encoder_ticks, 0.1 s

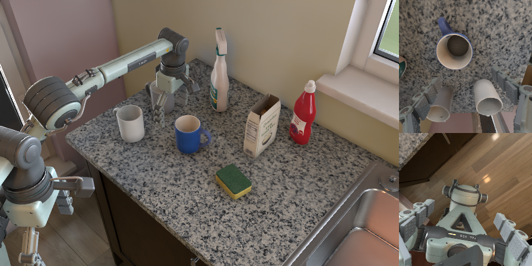R joints 155 14 -100 86 -27 102 -107, 332 28 1142, 0 0 -100, 0 -100 0, 116. L joints 146 4 124 73 21 84 97, 469 543 1007, -7 5 -100, -48 -88 -2, 101. Torso joints 227. Camera 615 -332 1781, -5 72 -70, 100 7 0
3817,2212,907,3023,1736,3210,825,116,3710,2095,3460,2878,2282,3000,3155,101,227

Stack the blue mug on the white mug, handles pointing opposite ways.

3817,2212,907,3024,1736,3210,825,116,3681,2121,3482,2820,2326,3011,3207,101,228
